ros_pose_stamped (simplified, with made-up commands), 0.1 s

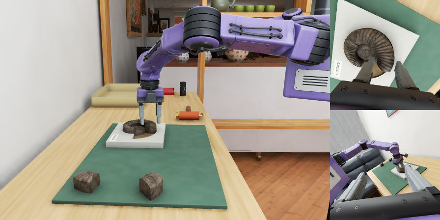R 487 -159 324, 1 100 -7, 98 -2 -18, 94. L 567 254 69, 0 0 -100, -77 -64 0, 51. Camera 25 1075 371, 49 -84 -26, -86 -50 0
right_pose: {position: {x: 0.4873, y: -0.1594, z: 0.3236}, orientation: {x: -0.564, y: -0.465, z: -0.438, w: 0.523}}
right_gripper: {position: 0.0940}
left_pose: {position: {x: 0.5674, y: 0.2540, z: 0.0687}, orientation: {x: 0.905, y: -0.426, z: 0.001, w: 0.000}}
left_gripper: {position: 0.0511}

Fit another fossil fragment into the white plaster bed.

right_pose: {position: {x: 0.4868, y: -0.1594, z: 0.3238}, orientation: {x: -0.564, y: -0.465, z: -0.438, w: 0.523}}
left_pose: {position: {x: 0.5542, y: 0.2980, z: 0.0989}, orientation: {x: 0.921, y: -0.389, z: 0.031, w: 0.012}}
left_gripper: {position: 0.0661}
